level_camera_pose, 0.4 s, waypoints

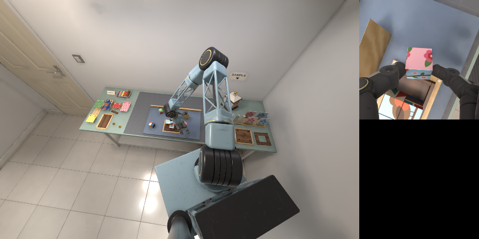R 27 1043 631, 38 91 14, 21 7 -98, 40, tips 0 -33 175, 30 106 172, 0 30 177, -30 95 176. Base. Head -22 57. Camera 1157, 0 84 54, 100 0 0
R507761408538591514521507402040t500500500i500500500m500500500r500500500 B500500500 E500500

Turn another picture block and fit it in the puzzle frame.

R506759407513597521538515409025t500511498m500483495
